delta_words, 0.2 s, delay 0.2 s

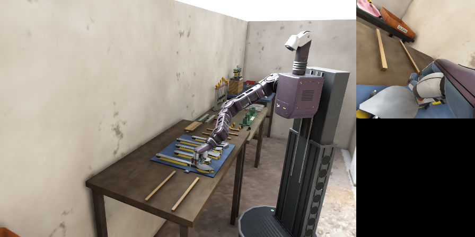R 107 608 1065, -24 94 -25, -87 -32 -37, 0, tips 29 54 86, 17 36 53, 4 34 53, -8 32 49, -19 32 46. Base. Camera 1462, 0 32 95, 100 -1 0

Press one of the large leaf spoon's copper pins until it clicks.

R right 1 down 17 away 2 tipright 1t500500500i500500500m500499502r500500500l500499500 B500500500
